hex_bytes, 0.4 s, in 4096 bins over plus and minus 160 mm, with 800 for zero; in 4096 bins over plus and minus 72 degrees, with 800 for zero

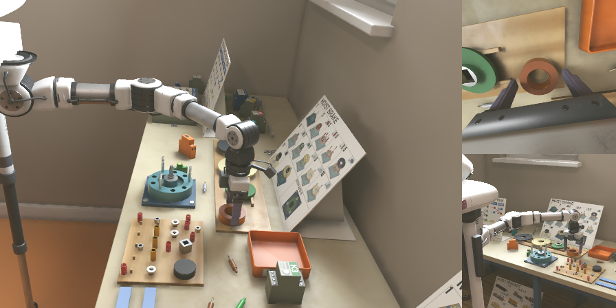R 75 647 945, 0 100 0, 12 0 -99, 90. Base. Camera 684, 5 45 89, 99 -11 0

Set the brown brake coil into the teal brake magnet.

7FB7FA7FE7F28037FF5D1800800800
